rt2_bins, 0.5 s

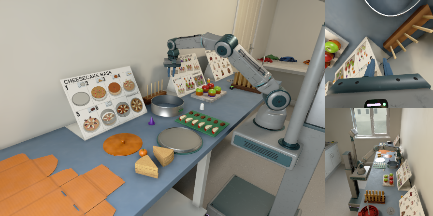R 721 87 171, 19 -17 -97, 62 79 -1, 22. Base. Camera -162 1148 544, 61 -68 -42, -73 -68 3

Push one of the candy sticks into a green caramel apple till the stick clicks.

0 152 158 123 126 124 122 204 128 128 128
